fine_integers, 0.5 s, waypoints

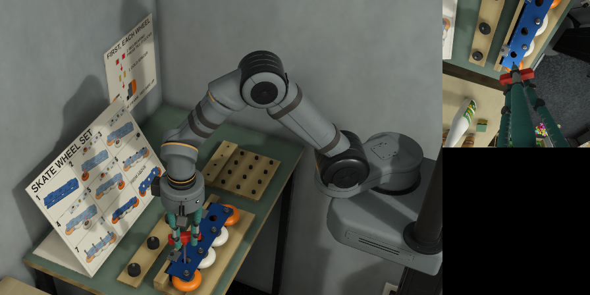R 461 294 163, 0 -1 -100, -35 -94 1, 30. Base. Camera -27 1135 1304, 32 -68 -66, -90 -43 1
46062,29376,16343,30831,-5550,-48,2984,0,0,0

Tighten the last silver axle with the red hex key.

46078,29340,16321,29924,9440,-24,0,2,3,0
